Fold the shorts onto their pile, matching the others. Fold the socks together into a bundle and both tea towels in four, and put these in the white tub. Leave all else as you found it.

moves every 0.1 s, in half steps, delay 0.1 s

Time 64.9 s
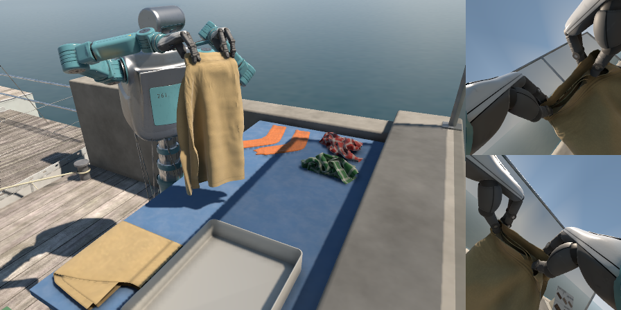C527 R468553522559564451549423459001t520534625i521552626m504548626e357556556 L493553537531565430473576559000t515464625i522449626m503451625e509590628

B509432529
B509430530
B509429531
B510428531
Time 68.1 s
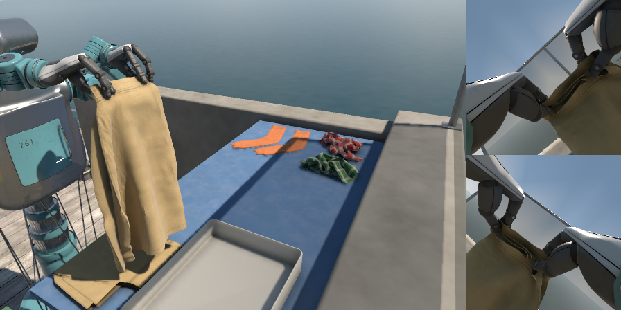C527 R428553437576564486563423489000t521534625i521552626m504547626e314556410 L443553463561565455448576538000t514464625i522449626m503451625e409590548

hold
hold
hold
hold
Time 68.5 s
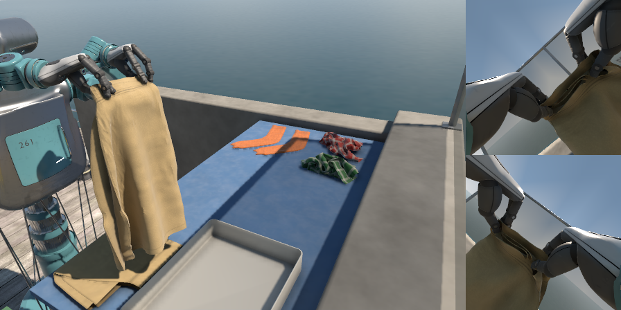C527 R428553437576564486563423489000t521534625i521552626m504547626e314556410 L443553463561565455448576538000t514464625i522449626m503451625e409590548

hold
hold
hold
hold
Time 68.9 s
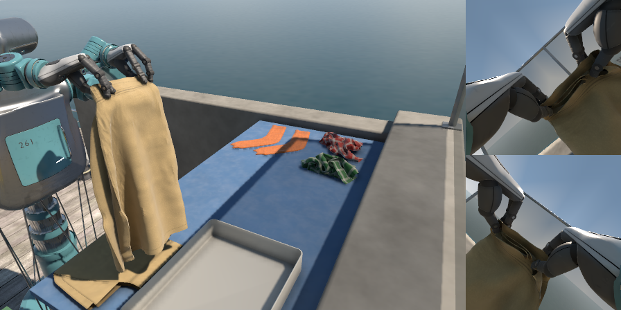C527 R428553437576564486563423489000t521534625i521552626m504547626e314556410 L443553463561565455448576538000t514464625i522449626m503451625e409590548

hold
hold
hold
hold
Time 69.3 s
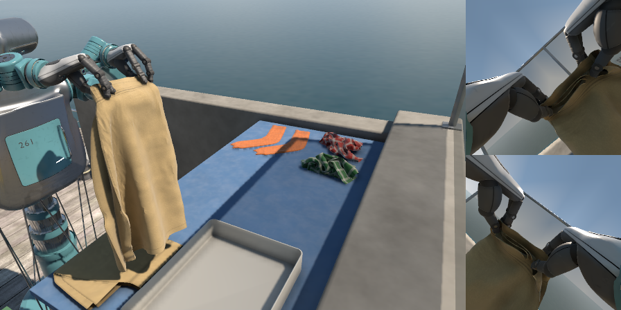C527 R428553437576564486563423489000t521534625i521552626m504547626e314556410 L443553463561565455448576538000t514464625i522449626m503451625e409590548

hold
hold
hold
hold
R495502494 L495502494
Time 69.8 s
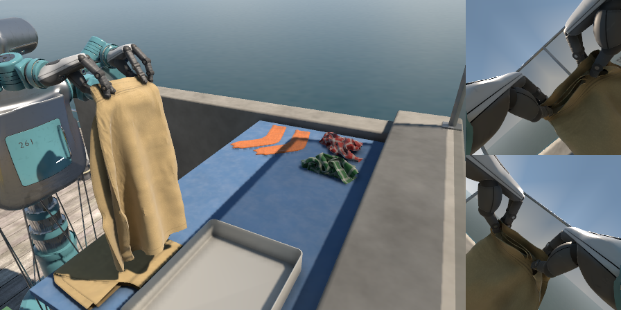C527 R428553437576564486563423489000t521534625i521552626m504547626e314556410 L443553463561565455448576538000t514464625i522449626m503451625e409590548

R493504489 L493504489
R489506482499500502500 L489506482501500502500
R486508477501500504500 L486510477
R481512471 L481512473501500502500
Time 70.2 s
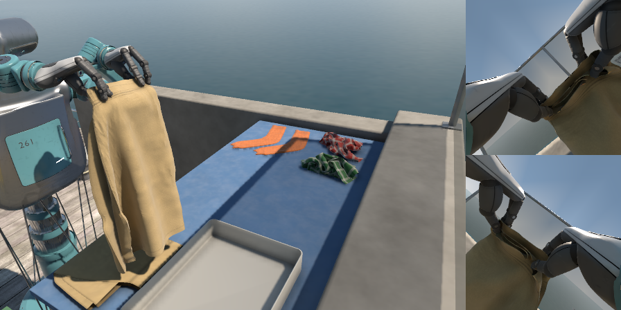C527 R426554434575565486564424489000t521534625i521552626m504547626e312557409 L441554460561566455447575539000t514464625i522449626m503451625e409590546

R478516470501500504500 L478516470503502503500
R476522470501502504500 L478520470503502503500
R476524474501502504500 L478524475503500503500
R480526482500500506500 L480528482503500503500
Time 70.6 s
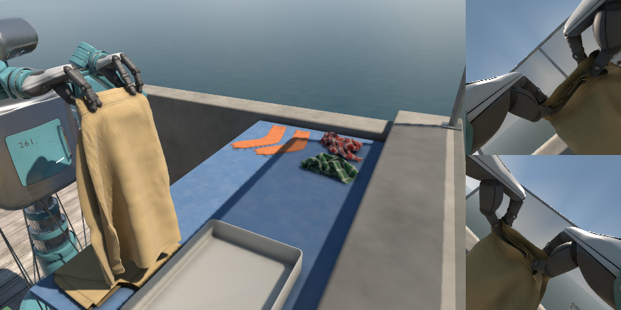C527 R421559428573567486566426487000t521534625i521552626m504547626e306560405 L436559454559568456445573541000t514464625i522449626m503451625e406591541

R483528493502500507500 L484528491503500503500
R482530503502502507500e485500495 L482530503503502505500
R480534511 L480532513503500505500
R476534516501500504500 L476534518503500505500
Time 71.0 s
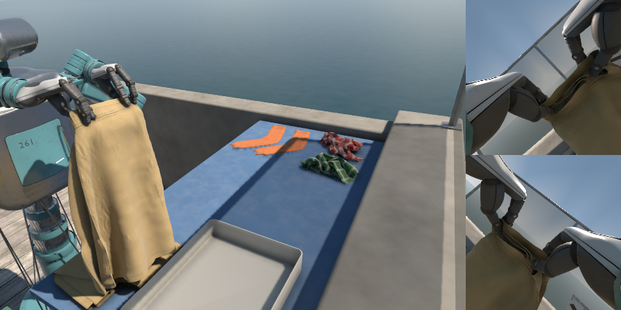C527 R417565428570570486569429486000t521534625i521552626m504547626e302561404 L432565454556571457444571543000t514464625i522449626m503451625e405594540

R474536517500500506500 L473536519505500506500
R473536519500500506500 L473538519e504520514
R473536519501500504500 L475536520503500503500
R476536518501500504500 L476534518503500503500
